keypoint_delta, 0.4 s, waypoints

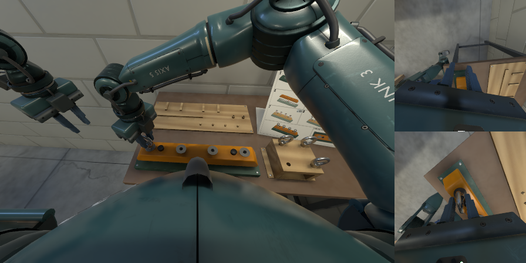R -166 361 244, 0 100 0, 42 0 91, 24. L -355 300 260, 1 100 0, 39 0 92, 26. Base. Head 0 52. Camera 1336, 0 79 62, 100 0 0

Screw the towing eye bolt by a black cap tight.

R501465500500501501499501501 L500500499501499501500499501 B500500500 E501500
